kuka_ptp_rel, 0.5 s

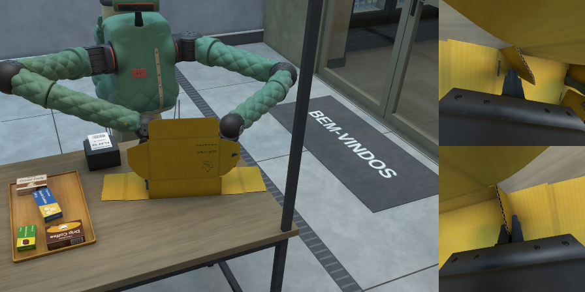R joints 114 43 -120 107 82 -70 85, 825 -234 18, 32 -12 -94, -36 -93 0, 3. L joints 91 29 -90 87 94 -62 37, 905 -24 29, 20 -43 -88, -38 -86 34, 0. Torso joints 459. Base. Camera 2112 -615 1036, -75 38 -54, 44 90 2

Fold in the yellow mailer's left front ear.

R: GRIP(3.3)
L: PTP_REL {A1 3.83, A2 6.79, A3 -3.01, A4 3.93, A5 0.63, A6 -10.62, A7 -2.32}
L: GRIP(0.3)
SET_base({forward 0.0, left 0.0, turn_left -0.04})
